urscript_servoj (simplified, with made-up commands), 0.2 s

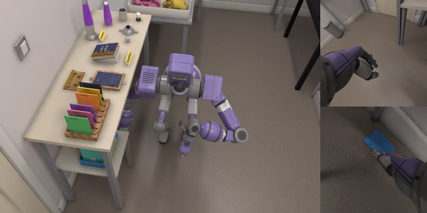R joints 24 32 -19 51 13 -25 105, 183 -423 33, -4 37 -93, 4 -93 -37, 29, tips 56 104 74, 27 144 97, 4 154 102, -18 145 98. L joints 90 42 -63 144 38 -99 70, 426 65 484, -22 -4 -97, -95 23 21, 13, tips 15 -33 125, 24 -61 126, 6 -60 125, -10 -40 66. Torso joints 16. Base. Camera 1356 41 2012, -64 -8 -77, -15 99 2
right: servoj([0.4127, 0.5535, -0.3298, 0.8961, 0.2324, -0.4416, 1.8291])
right: rq_move(177)
right: set_thumb([0.056, 0.104, 0.074])
right: set_index([0.027, 0.144, 0.097])
right: set_middle([0.004, 0.154, 0.102])
right: set_ring([-0.018, 0.145, 0.098])
left: servoj([1.5624, 0.7383, -1.1030, 2.5111, 0.6691, -1.7256, 1.2299])
left: rq_move(222)
left: set_thumb([0.015, -0.033, 0.125])
left: set_index([0.024, -0.061, 0.126])
left: set_middle([0.006, -0.060, 0.125])
left: set_ring([-0.010, -0.040, 0.066])
set_torso([0.016])
set_base([0.000, 0.000, 0.0000])

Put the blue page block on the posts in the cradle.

right: servoj([0.3927, 0.5494, -0.3311, 0.9278, 0.2465, -0.4421, 1.8252])
right: rq_move(181)
right: set_index([0.027, 0.144, 0.096])
right: set_middle([0.005, 0.150, 0.105])
left: rq_move(220)
left: set_ring([-0.010, -0.040, 0.067])
